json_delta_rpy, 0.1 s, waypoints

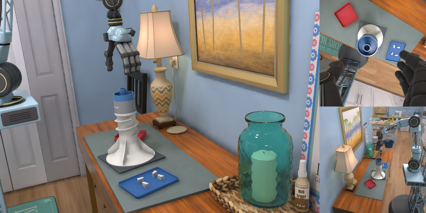R 516 -251 1208, 0 0 -100, 27 -96 0, 130, tips 0 -78 176, 30 75 178, 0 75 178, -30 75 178. Camera -22 -1596 1414, 45 85 -26, 87 -49 -8

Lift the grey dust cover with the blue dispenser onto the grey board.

{"arm": {"position": {"x": 3.1, "y": 22.0, "z": -16.5}, "rotation": {"roll": 0.0, "pitch": 0.0, "yaw": -26.9}, "thumb": {"thumb_x": 0.0, "thumb_y": -0.1, "thumb_z": -0.1}, "index": {"index_x": 0.0, "index_y": 0.7, "index_z": -0.2}, "middle": {"middle_x": 0.0, "middle_y": 0.7, "middle_z": -0.2}, "ring": {"ring_x": 0.0, "ring_y": 0.7, "ring_z": -0.2}}}
